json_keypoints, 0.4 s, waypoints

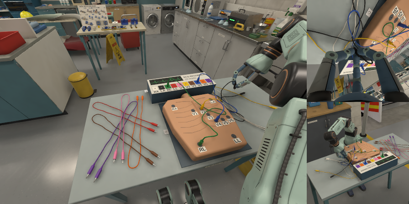R 437 -318 138, 3 42 -90, 2 90 43, 10, tips 0 -18 147, 11 1 146, -10 1 145. Base. Head -13 46. Camera 80 192 484, 68 -16 -72, -22 -97 0
{"arm": {"points": [434.1, -368.8, 246.7, 437.2, -331.5, 131.7, 437.7, -304.2, 144.5], "thumb": [0.0, -17.9, 146.6], "index": [11.1, 0.8, 145.6], "middle": [-10.2, 0.9, 145.4]}, "base": [0.0, 0.0, 0.000], "head": [-0.225, 0.799]}

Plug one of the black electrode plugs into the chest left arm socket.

{"arm": {"points": [372.9, -331.6, 228.4, 395.5, -252.4, 140.7, 398.6, -239.3, 155.5], "thumb": [0.0, -17.8, 146.7], "index": [-4.9, -0.6, 138.2], "middle": [5.8, -0.2, 137.8]}, "head": [-0.223, 0.799]}
